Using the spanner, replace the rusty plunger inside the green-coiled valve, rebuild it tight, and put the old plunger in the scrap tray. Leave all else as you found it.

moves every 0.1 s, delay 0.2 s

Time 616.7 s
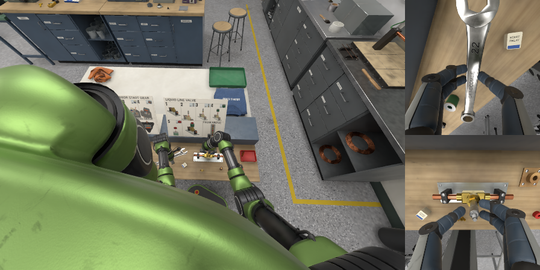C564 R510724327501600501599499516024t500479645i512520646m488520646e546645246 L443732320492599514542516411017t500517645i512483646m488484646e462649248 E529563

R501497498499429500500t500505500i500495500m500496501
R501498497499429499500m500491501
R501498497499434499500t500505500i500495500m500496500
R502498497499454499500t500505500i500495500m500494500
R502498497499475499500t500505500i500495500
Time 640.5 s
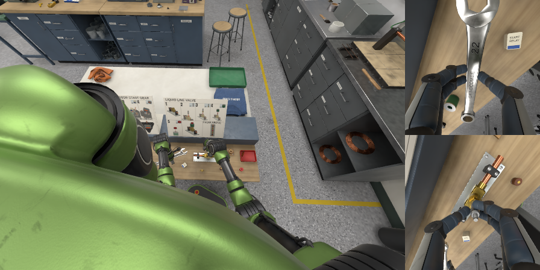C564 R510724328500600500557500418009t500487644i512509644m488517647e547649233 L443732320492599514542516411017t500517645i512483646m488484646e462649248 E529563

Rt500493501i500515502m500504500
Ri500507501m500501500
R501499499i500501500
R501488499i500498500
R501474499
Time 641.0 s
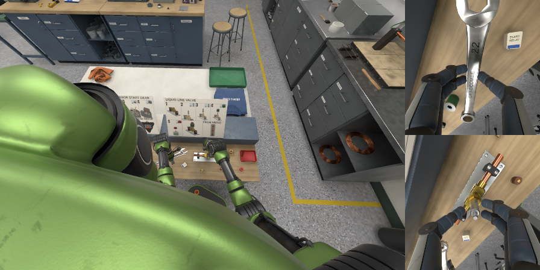C564 R510724328500600500557500418029t500478645i512524646m488523646e547649233 L443732320492599514542516411017t500517645i512483646m488484646e462649248 E529563

R504464497503497500500
R508461496505493499500t500496500i500502500m500503500
R514470494508489498500t500495500i500504500m500505500
R518483493511485498500
R521494492513482497500
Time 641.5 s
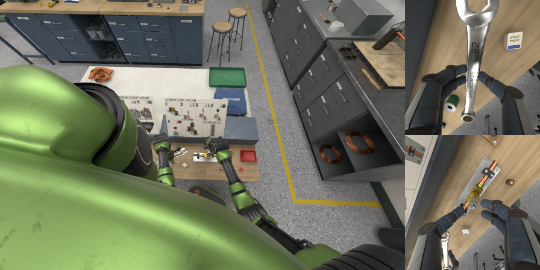C564 R512713327500600504561503421031t500476645i512523646m488523646e548649230 L443732320492599514542516411017t500517645i512483646m488484646e462649248 E529563

R523499493514481497500t500499500m500501500 L501499499
R523501493514481497500 L514499495499501500500
R523502493514481497500 L531499491498501499500
R523502493514481497500 L548498486497500498500
R523502493514481497500 L558498482497500498500
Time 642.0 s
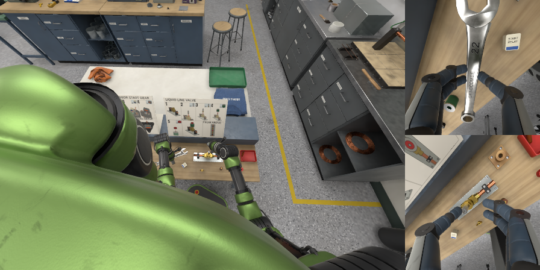C564 R520711325501597522579513440037t500472645i512526646m488527646e552651219 L445732319492599513542515411017t500517645i512483646m488484646e462649248 E529563

R523501493515481497500 L563498478497497498500
R523501493515481498500 L563499473497493498500
R522501493514481497500 L558499468498487498500
R522502493514481497500 L550498465499481498500
R522502493514481497500 L542498463499477498500
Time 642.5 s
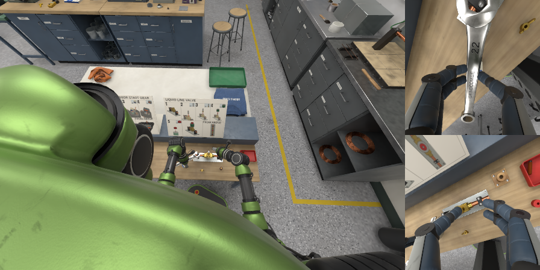C564 R530712323495591541593519468038t500472645i512526646m488527646e554651210 L469732312493599509546511412017t500517645i512483646m488484646e454647242 E529563

R523502494515481497500 L537498464499476498500
R523502494515481497500 L534498468500475498500
R523503494514482497500 L533498472500475498500
R523502494514482497500 L532499476500475498500
R523502495514481497500 L532499480500475498500
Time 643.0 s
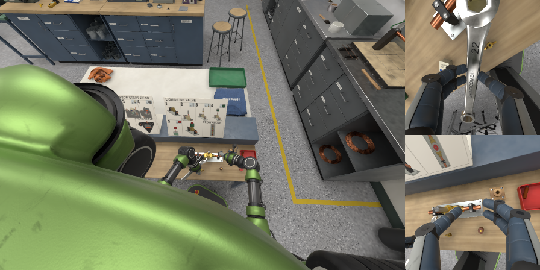C564 R539712321485581557598519498038t500472645i512526646m488527646e553651206 L486732298491599506572510431017t500517645i512483646m488484646e441644236 E529563

R523502495514481497500 L531499483500475498500
R523502495514481497500 L531499485500475499500
R523502495514481497500 L529499490500477499500
R523503494514481497500 L527499496500479499500
R522502495513483497500 L521499502500484499500
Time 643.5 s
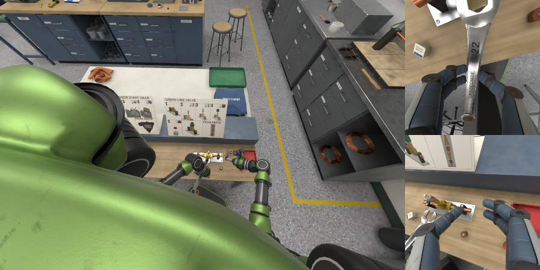C564 R548713319472569567595512528038t500472645i512526646m488527646e552651210 L499732290490599503591510461017t500517645i512483646m488484646e429643241 E529563

R519502495511485498500 L514499506500489499500
R515500496509488498500 L508499506
R510500497506491498500 L504499505501497499500
R506500498504494499500
R504500498502497499500 L500499501
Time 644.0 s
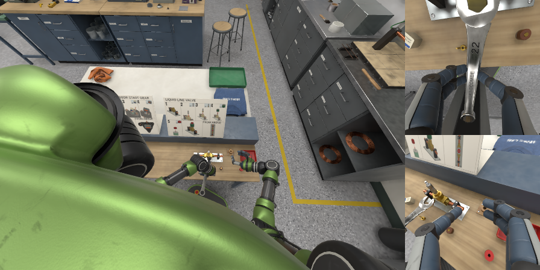C564 R556714318458558570586502550038t500472645i512526646m488527646e555651217 L506732291491600501597509478017t500517645i512483646m488484646e429644246 E529563

R502500499501498499500
hold
hold
hold
L500499500500499500500
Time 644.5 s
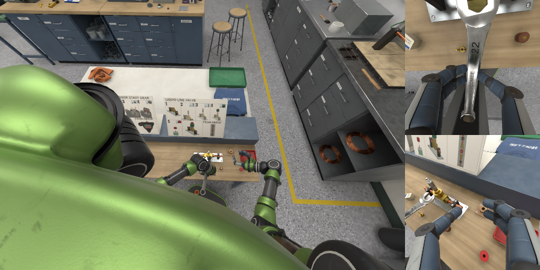C564 R558714317456557569584500554038t500472645i512526646m488527646e556651219 L506732292491600501597509479017t500517645i512483646m488484646e429645247 E529563

L501499502499498499500
L502499504499497498500
L503499505499497498500
L503499506499497498500
L503499506500497498500
L502499506500497498500
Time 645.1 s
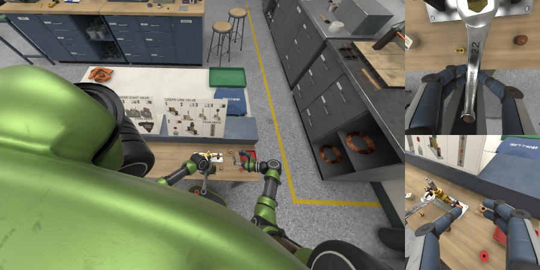C564 R558714317456557569584500554038t500472645i512526646m488527646e556651219 L507732293493600500598507482017t500517645i512483646m488484646e430645246 E529563

L501499506500498499500
L500500506
L499500506
L499500506
L499500507
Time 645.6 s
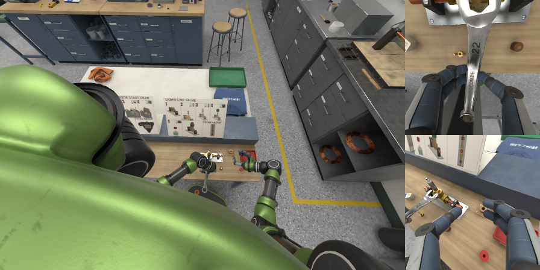C564 R558714317456557569584500554038t500472645i512526646m488527646e556651219 L508732296495600499599505485017t500517645i512483646m488483646e432645246 E529563

L499500506
L498500506
L498500506
L498500507
L499500506
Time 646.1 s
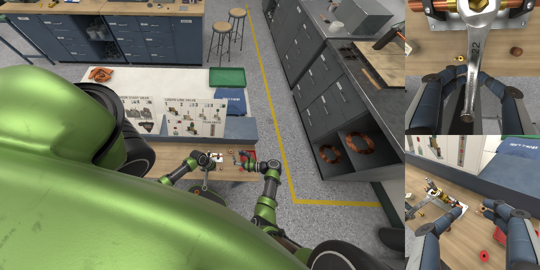C564 R558714317456557569584500554038t500472645i512526646m488527646e556651219 L507733299495600499599505485017t500517645i512483646m488483646e435646246 E529563

L499500504
hold
hold
hold
L497499500500503500500
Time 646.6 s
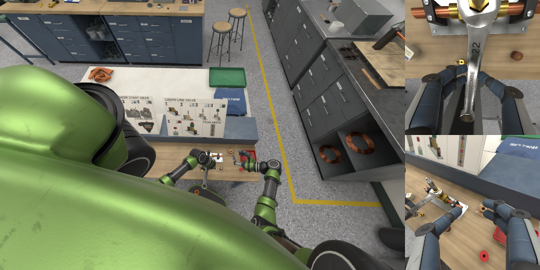C564 R558714317456557569584500554038t500472645i512526646m488527646e556651219 L507733301495600499599505485017t500517645i512483646m488483646e436646246 E529563

L494498501500506500500
L489498502500510499500
L485498503500513499500
L482499504500515498500
L481499506499515498500
L480499507499516498500
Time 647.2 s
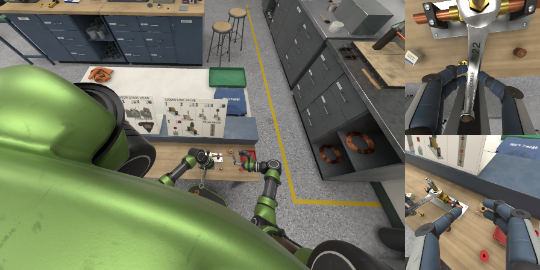C564 R558714317456557569584500554038t500472645i512526646m488527646e556651219 L504733302495600500597504475017t500517645i512484646m488484646e437646245 E529563

L480499508499516499500
L482499508500515500500
L484499509500514500500
L485499509500513501500i500519490m500521489
L486499509500513501500
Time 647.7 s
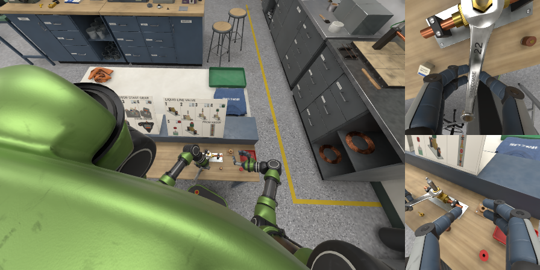C564 R557714318456557569584500554038t500472645i512526646m488527646e556651219 L497733305498600499589501454017t500520646i512486645m488486646e442647243 E529563

L489499507501509501500
Lt500469485i500518491m500519491
hold
hold
hold
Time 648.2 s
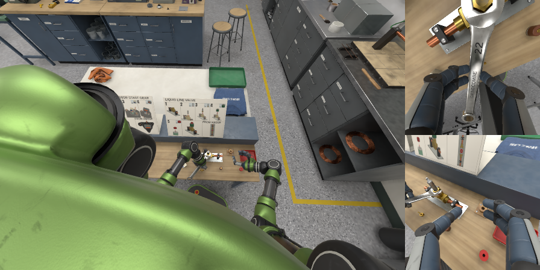C564 R557714318456557569584500554038t500472645i512526646m488527646e556651219 L494733307498600499581501441017t500521646i512487645m488487645e445648245 E529563

L495499503
L494499504500501500500
hold
L494499504
L494499504501501501500
hold
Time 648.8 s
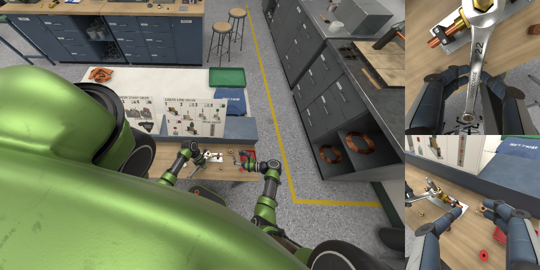C564 R557714318456557569584500554038t500472645i512526646m488527646e556651220 L493733307499600499580500440017t500521646i512487645m488487645e445648245 E529563

Lt500466482i500517492m500519491
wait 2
L498499501501499501500
L501499498502498502500
L504499496503497503500
L505499494503497503500
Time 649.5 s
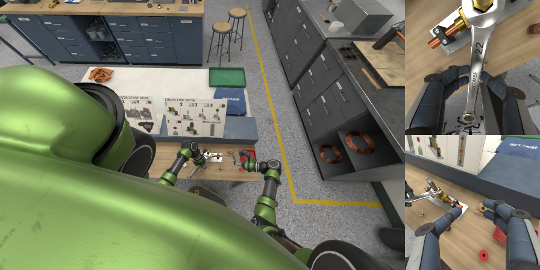C564 R557714318456557569584500554038t500472645i512526646m488527646e555651220 L493733307498600499579501439017t500521646i512488645m488488645e445648245 E529563

L502499490t500469484i500520490m500522489
L498499484
L493498477500499501500t500471486i500522489m500524488
R500499498 L489497474500500500500
L482496480500506500500
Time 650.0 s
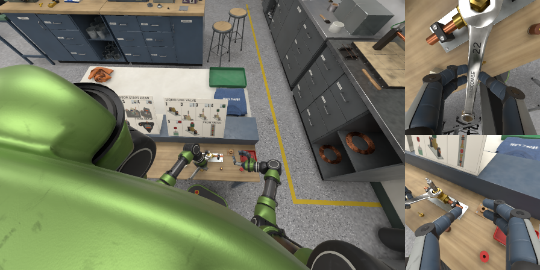C564 R558714317456557569584500554038t500472645i512526646m488527646e556651219 L495733304495600502581505441017t500518644i512485646m488485646e443647243 E529563

L474496491500512500500
L470496506500518500500
L467497518500522500500
L466498526500524500500
L465499530500525501500
